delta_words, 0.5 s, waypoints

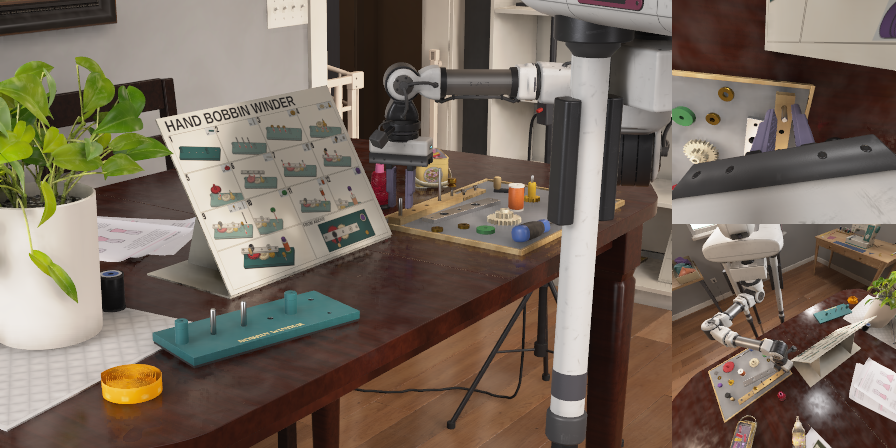R 116 534 2035, -1 100 0, -95 -1 33, 22. Base. Camera 583, 0 27 96, 100 1 0

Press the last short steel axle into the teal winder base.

R right 0 tipaway 0 close 22 B500500500
